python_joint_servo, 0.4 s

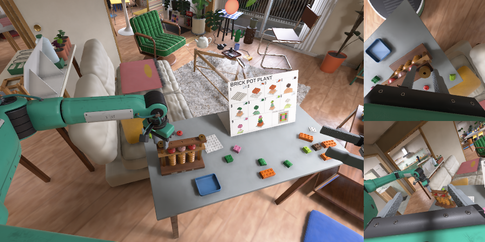R joints -3 28 34 132 -69 80 -18, 414 -296 1221, 43 90 -7, 83 -42 -36, 110. L joints 73 38 -91 105 -106 82 -137, 542 145 960, 0 0 -100, 43 90 0, 39. Torso joints 759. Base. Head 7 47. Camera 134 9 1550, 67 8 -73, 12 -99 0
right.servo_j([-0.050, 0.482, 0.598, 2.298, -1.206, 1.401, -0.320])
right.gripper.move(0.110)
left.servo_j([1.275, 0.656, -1.587, 1.827, -1.851, 1.439, -2.397])
left.gripper.move(0.039)
torso.move(0.759)
base.move(0.000, 0.000, 0.000)
head.move(0.122, 0.822)

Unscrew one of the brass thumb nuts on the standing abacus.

left.servo_j([1.277, 0.655, -1.587, 1.826, -1.849, 1.440, -2.412])
left.gripper.move(0.000)
head.move(0.119, 0.823)
